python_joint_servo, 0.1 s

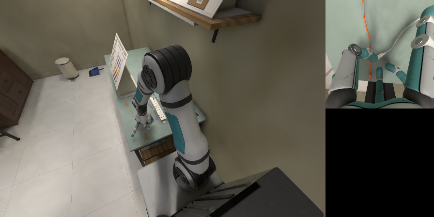R joints -11 25 125 0 30 148, 471 81 29, -1 0 -100, -73 -69 1, 26, tips 0 -21 133, 112 -36 130, 13 17 133, -13 17 133, -113 -37 129. Torso joints 640. Base. Head -25 51. Camera 11 155 780, 57 -27 -78, -42 -91 0
arm.servo_j([-0.192, 0.431, 2.185, 0.000, 0.529, 2.574])
arm.gripper.move(0.026)
arm.move_thumb(0.000, -0.021, 0.133)
arm.move_index(0.112, -0.036, 0.130)
arm.move_middle(0.013, 0.017, 0.133)
arm.move_ring(-0.013, 0.017, 0.133)
arm.move_little(-0.113, -0.037, 0.129)
torso.move(0.640)
base.move(0.000, 0.000, 0.000)
head.move(-0.438, 0.893)

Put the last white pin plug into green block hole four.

arm.servo_j([-0.176, 0.490, 2.174, 0.013, 0.478, 2.584])
arm.gripper.move(0.027)
arm.move_index(0.114, -0.038, 0.127)
arm.move_middle(0.012, 0.017, 0.133)
